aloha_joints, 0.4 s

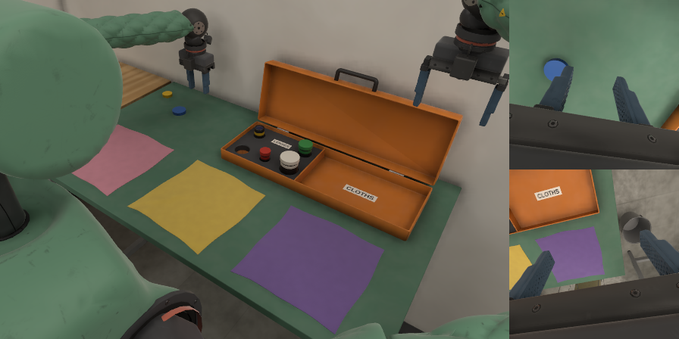R joints 116 51 -96 105 -72 99 -126, 732 -265 340, 0 0 -100, 0 -100 0, 110. L joints 95 58 -98 83 93 -87 25, 865 498 97, 0 -1 -100, 0 -100 1, 52. Torso joints 541. Camera -16 -333 714, 64 44 -63, 57 -82 1
[1.664, 1.007, -1.703, 1.457, 1.628, -1.513, 0.445, 0.47, 2.016, 0.898, -1.682, 1.829, -1.248, 1.725, -2.201, 1.00, 0.541]

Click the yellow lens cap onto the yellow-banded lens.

[1.655, 1.038, -1.699, 1.323, 1.625, -1.517, 0.280, 0.47, 2.015, 0.898, -1.683, 1.829, -1.249, 1.725, -2.201, 1.00, 0.541]
